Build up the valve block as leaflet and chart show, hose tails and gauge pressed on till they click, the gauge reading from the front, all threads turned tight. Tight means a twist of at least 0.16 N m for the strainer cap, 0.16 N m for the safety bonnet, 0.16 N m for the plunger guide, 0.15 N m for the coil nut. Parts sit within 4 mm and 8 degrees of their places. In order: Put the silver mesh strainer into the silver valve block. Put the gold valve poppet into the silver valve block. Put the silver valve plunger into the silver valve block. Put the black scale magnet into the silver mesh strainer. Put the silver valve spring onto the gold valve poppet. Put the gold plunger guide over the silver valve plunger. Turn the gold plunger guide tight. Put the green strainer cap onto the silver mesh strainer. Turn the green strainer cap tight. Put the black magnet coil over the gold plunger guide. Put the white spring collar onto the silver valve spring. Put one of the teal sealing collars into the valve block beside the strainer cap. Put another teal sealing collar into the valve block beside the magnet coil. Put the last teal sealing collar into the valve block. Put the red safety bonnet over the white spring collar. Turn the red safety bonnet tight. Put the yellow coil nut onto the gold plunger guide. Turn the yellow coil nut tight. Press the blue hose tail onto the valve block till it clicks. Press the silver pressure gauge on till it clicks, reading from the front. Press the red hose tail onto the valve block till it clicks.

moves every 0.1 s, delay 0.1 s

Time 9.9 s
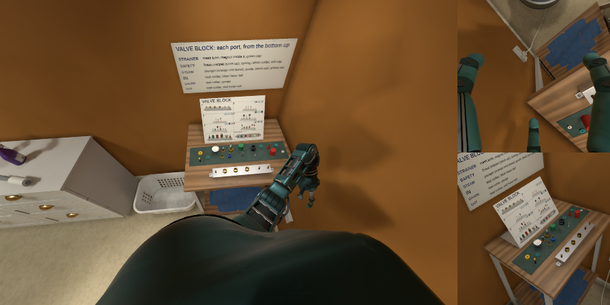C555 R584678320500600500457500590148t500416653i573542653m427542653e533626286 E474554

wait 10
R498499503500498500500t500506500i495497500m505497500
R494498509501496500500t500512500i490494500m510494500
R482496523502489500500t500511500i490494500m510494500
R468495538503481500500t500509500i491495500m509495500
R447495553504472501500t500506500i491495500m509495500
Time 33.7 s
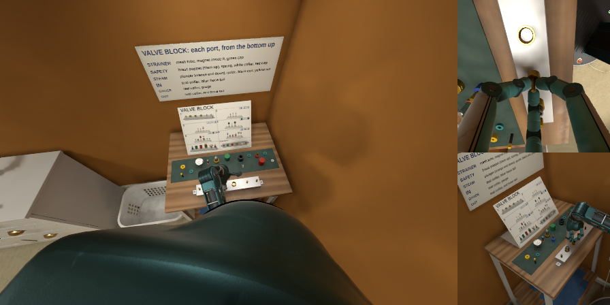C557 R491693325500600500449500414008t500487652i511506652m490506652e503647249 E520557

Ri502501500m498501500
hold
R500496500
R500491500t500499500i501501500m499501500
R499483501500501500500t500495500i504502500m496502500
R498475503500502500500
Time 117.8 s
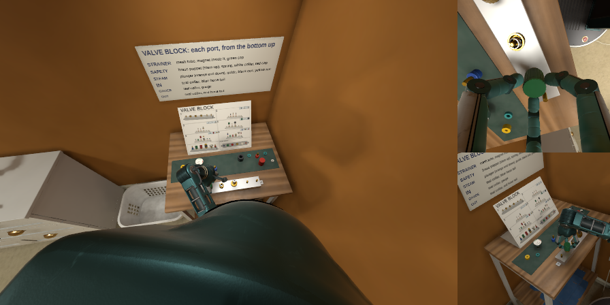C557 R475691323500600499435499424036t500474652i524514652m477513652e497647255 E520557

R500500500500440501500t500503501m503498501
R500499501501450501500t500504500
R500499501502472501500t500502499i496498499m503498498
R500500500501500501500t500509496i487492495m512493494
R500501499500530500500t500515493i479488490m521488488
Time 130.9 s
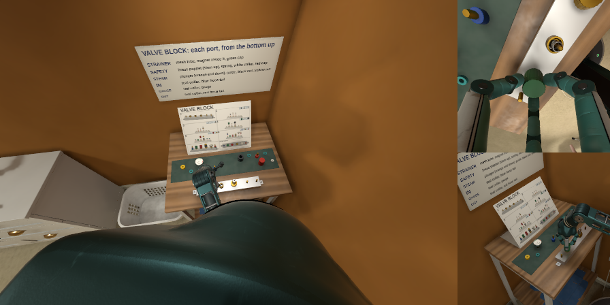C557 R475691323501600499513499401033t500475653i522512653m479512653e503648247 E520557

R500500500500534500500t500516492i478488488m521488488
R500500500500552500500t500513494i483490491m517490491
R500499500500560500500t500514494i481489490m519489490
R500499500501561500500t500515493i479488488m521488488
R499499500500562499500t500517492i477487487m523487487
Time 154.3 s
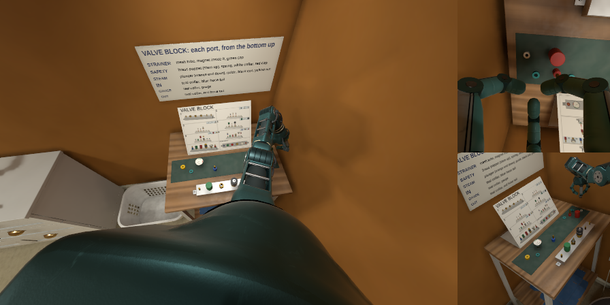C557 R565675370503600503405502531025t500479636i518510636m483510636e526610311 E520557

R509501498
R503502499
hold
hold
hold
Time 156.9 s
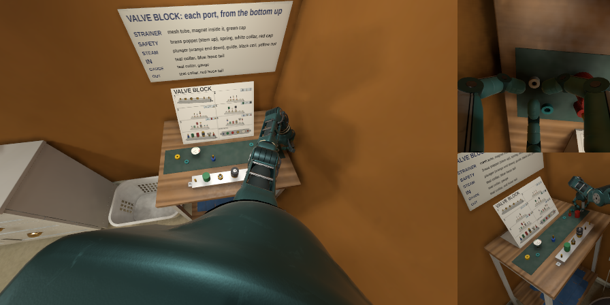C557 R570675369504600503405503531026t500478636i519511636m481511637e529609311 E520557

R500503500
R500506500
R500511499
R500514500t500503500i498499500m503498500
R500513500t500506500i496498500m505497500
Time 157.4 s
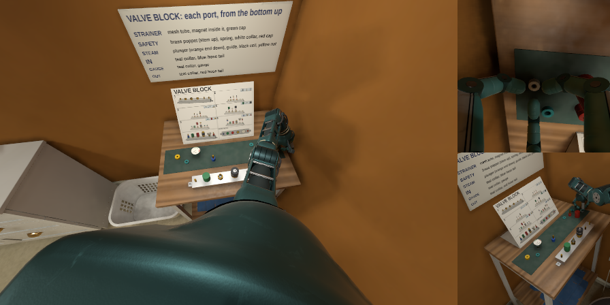C557 R570677369504600503405503531026t500478636i519511636m481511637e529609311 E520557

R500508500
Rt500504500i496498500m505497500
Rt500504500i496498500m505497500
Rt500504500i496498500m505497500
Rt500500499i498499499m502499498
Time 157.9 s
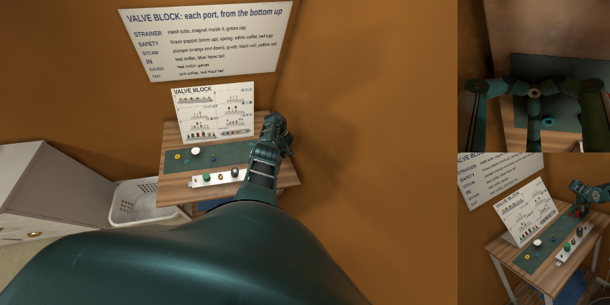C557 R570681369504600503405503531015t500485637i515508636m487507637e530607312 E520557

Rt500501497i496498496m504498495
hold
Rt500502498i497498498m504498497
hold
R500498500
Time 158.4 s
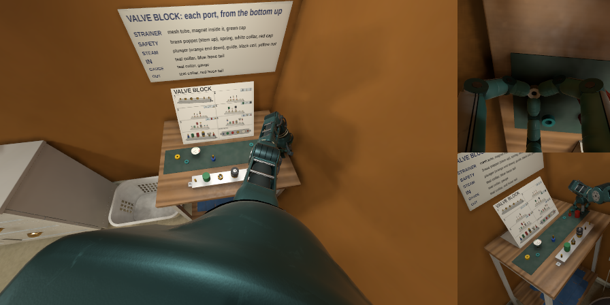C557 R570681368504600503405503531013t500485635i514508635m488507635e529607312 E520557

R500496500
R499487500500499500500
R496475498500497500500
R490465495500495500500
R481462489499492500500
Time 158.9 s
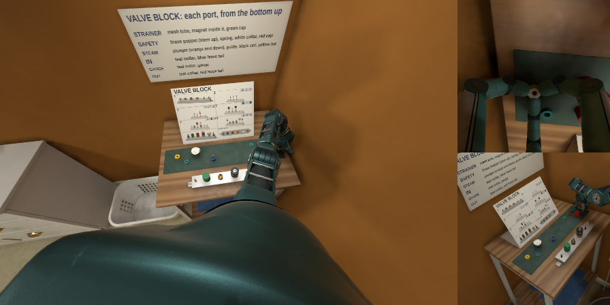C557 R570677368504600504405503530013t500485635i514508636m488507636e528611310 E520557

R475462486499490501500
R465463481499486501500
R457465476499482501500
R451474472498479501500
R450485471498478501500
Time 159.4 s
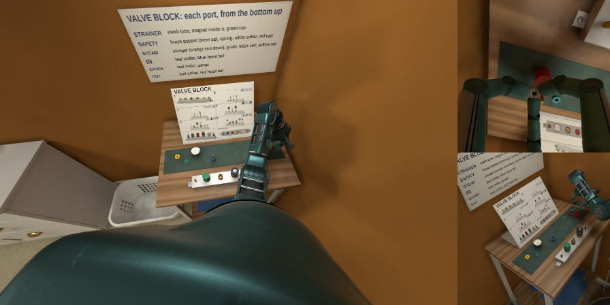C557 R555656360503600504400502508013t500485635i514508636m488507636e520624300 E520557

R449495471498478501500
R449499472498478501500i497497498m503498499
R450501472498477501500
R450501472498476501500
R449501472498475500500
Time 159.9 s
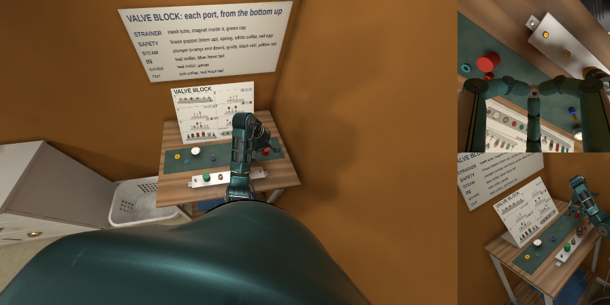C557 R532652348501600503404502474013t500485635i514508636m488507636e508636287 E520557

R450500472499475500500
R450500472499473501500
R451501473498473501500
R455506475498481501500
R461512478
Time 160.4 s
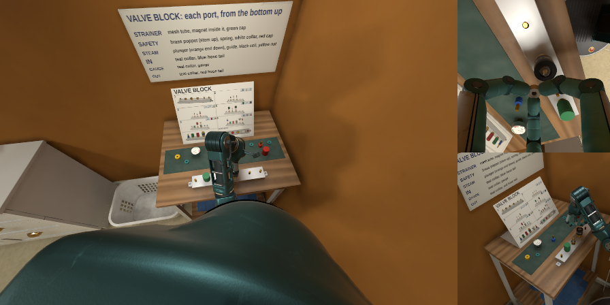C557 R506652333500600502425501434013t500485635i514508636m488507637e499642273 E520557

R473515485499503500500t500501500i497497498m503497498
R485514492499509500500i497497498m503497497
R494509498500508501500i497497497m503497497
R499504500t500502499i497497497m503497497
R500501500i497497498m503497498
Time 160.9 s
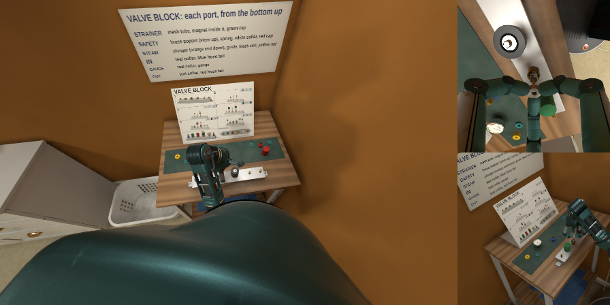C557 R491659325500600500427500431013t500484636i514508636m488507636e496644266 E520557

Ri497497498m502498498
Ri497497498m502498498
R500502500i497497498m502497498
R499504501i497497498m503497498
R499506501i497497498m503497498
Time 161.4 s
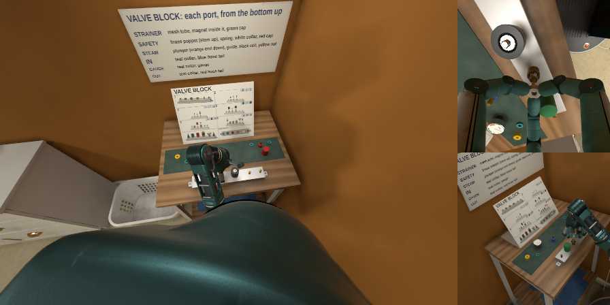C557 R491659325500600500427500432013t500485636i514508635m488507636e496644266 E520557

R499506500i497497498m503497498
R499506500i497497498m502497499
R499506500i497497498m502497499
R499506501i497497498m502497498
R500505501i497497498m503497498
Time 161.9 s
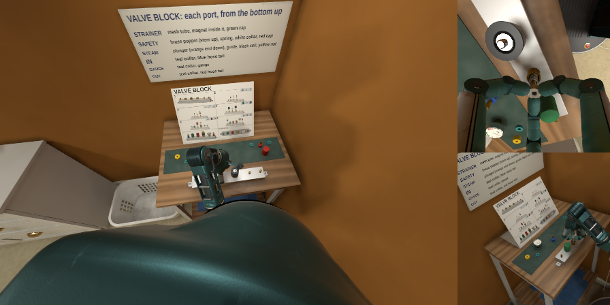C557 R490662325500600500427500432014t500485636i514508635m488507636e496645264 E520557

R500505500i497497498m503497498
R500505499i497497498m502497498
R500505500i497496498m502497498
R500505500i497496498m502497498
R500505500i498496498m502497498
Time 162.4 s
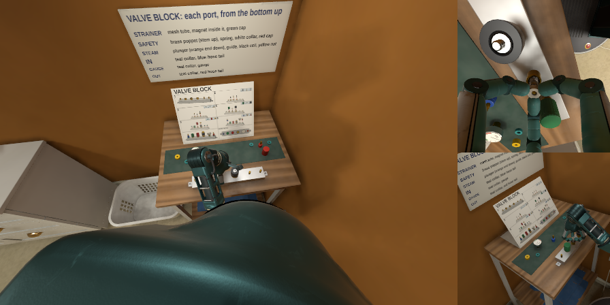C557 R490665325500600500427500431013t500485636i514508636m488507636e497645263 E520557

R500505500i498496498m502497498
R500504500i498496498m502497499
Rt500502499i498496498m502497499
Ri498496498m502497499
Ri498496498m502497498
R500500501i498496498m502497498
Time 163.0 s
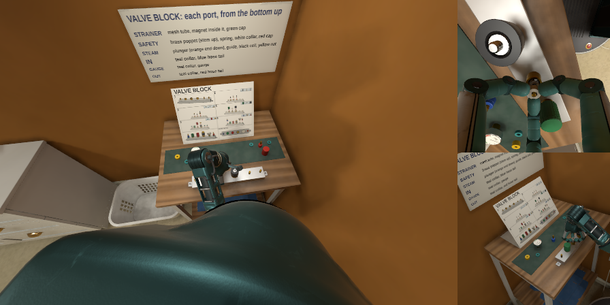C557 R490667326500600500427500431013t500485635i514508635m488507636e497645262 E520557

Ri498496498m502497499
Ri498496498m502497499
Ri498496498m502497499
Ri498496498m502497498
R500500500i498496498m502497498
Ri498496498m502497498
Ri498496498m502497499
Ri498496498m502497499
Ri498498499m501498499
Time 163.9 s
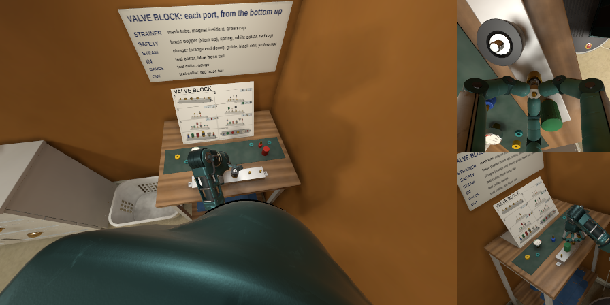C557 R490666326500600500427500432013t500485635i514508635m488507636e497645262 E520557

Rt500501500i500499500m500499500
Rt500499500i501500500m499500500
Rt500498500i501501500m499501500
Rt500497500i502501500m498501500
Rt500497500i502501500m498501500
Rt500497500i503502500m496502500
Rt500497500i502501500m496502500
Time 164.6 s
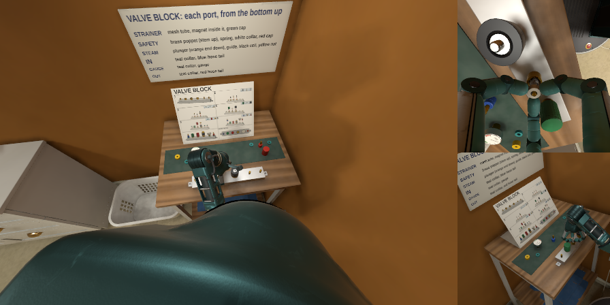C557 R490666326500600500427500432019t500482636i516509636m486508636e497645262 E520557

hold
Rt500499501m498501500
R500498500i501500501
R500492500500499500500
R499485500500497500500t500497500i503502501m497502500
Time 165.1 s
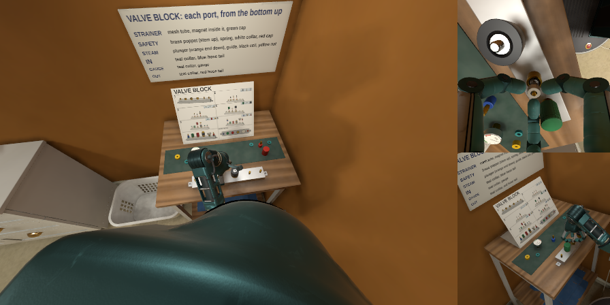C557 R490666326500600500427500431025t500479637i518510636m482510636e497645262 E520557

R495478503500494500500
R486477508500490500500
R469485517499483500500
R454495525499477500500
R442500532500471500500
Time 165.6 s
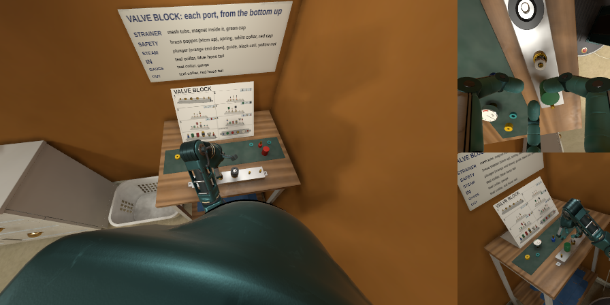C557 R481657330500600499442500419031t500476637i521512637m479512636e493643270 E520557

R437505535501467500500
R436515535501466501500
R440527532500468501500
R452538525500475501500
R467541518501483502500
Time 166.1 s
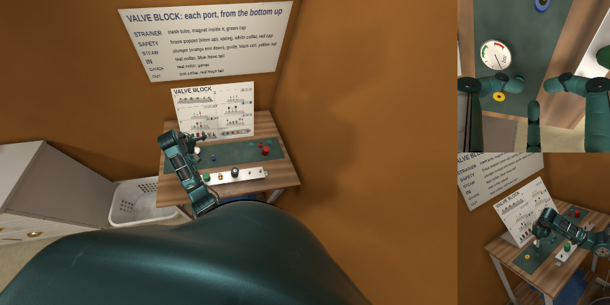C557 R451665348501600499494499400032t500476637i521512637m479512636e482636280 E520557

R484531509501491502500
R495517503
R500507500
hold
R500501500
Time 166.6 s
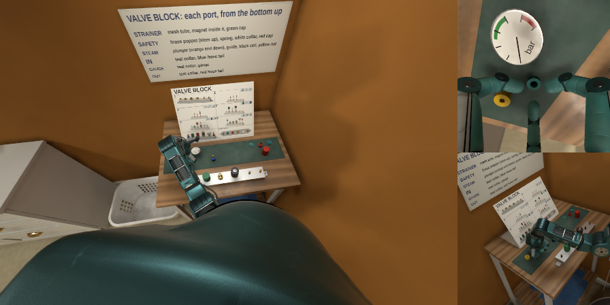C557 R445675351500600499505499400032t500476637i521512637m479512636e480635281 E520557

R500501500
hold
hold
R500501500
R500504500
R500509500
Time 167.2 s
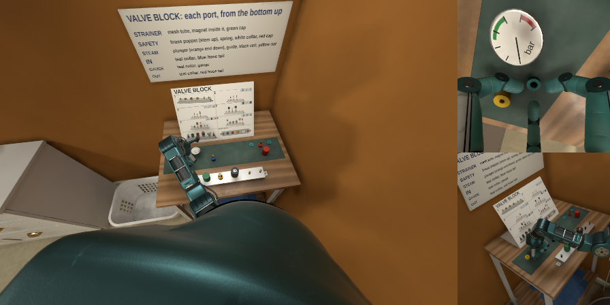C557 R445676351500600500505500400032t500476637i521512637m479512636e480635280 E520557

R501513500t500503500i499499500m501499500
R501512500t500506500i495497500m504498500
R500509500t500506500
Rt500504500i495497500m504498500
Rt500503500i495497500m504498500
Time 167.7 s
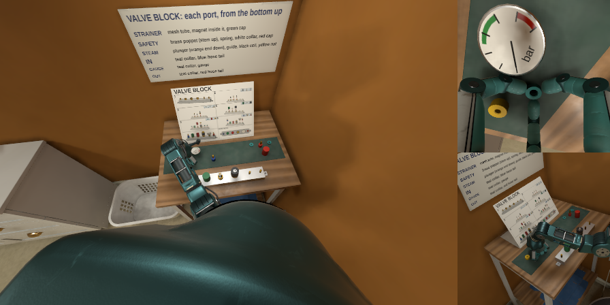C557 R445681351500600499505499400026t500480637i518511637m481511636e481636279 E520557

Rt500503500i495497500m504498500
Rt500499499i499499499m501500499
Rt500501498i497498497m503498497
Ri495497496m504497496
Rt500503498
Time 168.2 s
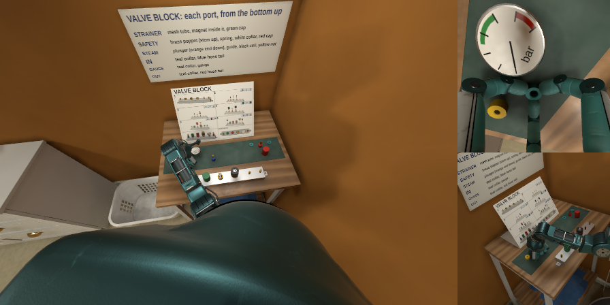C557 R445681351500600500505500400019t500482636i515509636m484509636e481636279 E520557

R500497500m504498498
R500491499t500502499i496498498
R503478495500501500500
R507464488500503500500
R513462477500506500500
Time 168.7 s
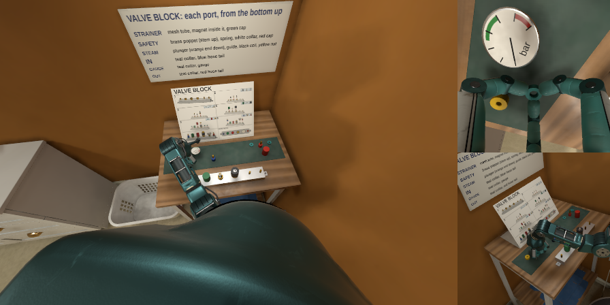C557 R446675350500600500504500400018t500483636i515508636m484509635e481636279 E520557

R519470465500508500500
R524483457500510499500
R526493454499510499500
R524500457499510499500
R521503463499509500500
